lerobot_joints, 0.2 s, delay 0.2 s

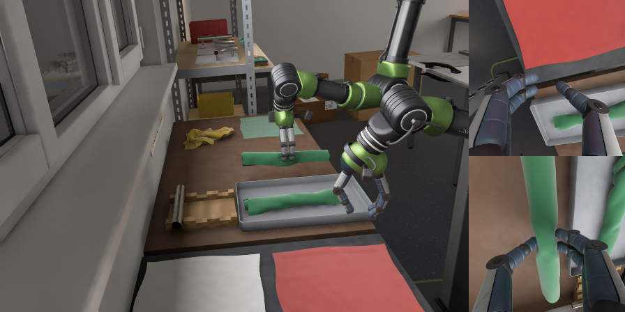R joints -15 6 105 -32 -115 -87, 475 -144 879, 0 17 -99, 1 99 17, 25, tips 0 -21 146, 12 21 147, -12 21 147. L joints 8 -21 132 18 -75 153, 378 232 897, 0 0 -100, 94 -34 0, 28, tips 0 23 145, 12 -22 147, -12 -22 147. Torso joints 656. Base. Camera 670 993 1370, -3 -92 -39, -100 6 -7
{"right_j1.pos": -15.2, "right_j2.pos": 5.7, "right_j3.pos": 104.6, "right_j4.pos": -32.3, "right_j5.pos": -115.3, "right_j6.pos": -87.3, "right_grip.pos": 20, "right_thumb_x.pos": 0.0, "right_thumb_y.pos": -21.1, "right_thumb_z.pos": 145.7, "right_index_x.pos": 11.5, "right_index_y.pos": 21.0, "right_index_z.pos": 147.1, "right_middle_x.pos": -11.5, "right_middle_y.pos": 21.1, "right_middle_z.pos": 147.3, "left_j1.pos": 8.3, "left_j2.pos": -21.3, "left_j3.pos": 132.2, "left_j4.pos": 18.3, "left_j5.pos": -75.0, "left_j6.pos": 152.6, "left_grip.pos": 22, "left_thumb_x.pos": 0.0, "left_thumb_y.pos": 23.2, "left_thumb_z.pos": 145.5, "left_index_x.pos": 11.5, "left_index_y.pos": -22.1, "left_index_z.pos": 146.5, "left_middle_x.pos": -11.5, "left_middle_y.pos": -21.9, "left_middle_z.pos": 146.5, "t1.pos": 655.9, "forward.pos": 0.0, "left.pos": 0.0, "turn_left.pos": 0.0}

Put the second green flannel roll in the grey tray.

{"right_j1.pos": -15.3, "right_j2.pos": 5.7, "right_j3.pos": 104.6, "right_j4.pos": -32.4, "right_j5.pos": -115.4, "right_j6.pos": -87.3, "right_grip.pos": 8, "right_thumb_x.pos": 0.0, "right_thumb_y.pos": -4.0, "right_thumb_z.pos": 139.8, "right_index_x.pos": 11.5, "right_index_y.pos": 7.7, "right_index_z.pos": 142.8, "right_middle_x.pos": -11.5, "right_middle_y.pos": 7.4, "right_middle_z.pos": 142.8, "left_j1.pos": 8.5, "left_j2.pos": -21.3, "left_j3.pos": 132.1, "left_j4.pos": 18.4, "left_j5.pos": -75.0, "left_j6.pos": 152.5, "left_grip.pos": 22, "left_thumb_x.pos": 0.0, "left_thumb_y.pos": 22.7, "left_thumb_z.pos": 145.8, "left_index_x.pos": 11.5, "left_index_y.pos": -21.6, "left_index_z.pos": 146.7, "left_middle_x.pos": -11.5, "left_middle_y.pos": -22.2, "left_middle_z.pos": 146.6, "t1.pos": 656.0, "forward.pos": -0.1, "left.pos": 3.3, "turn_left.pos": 0.0}
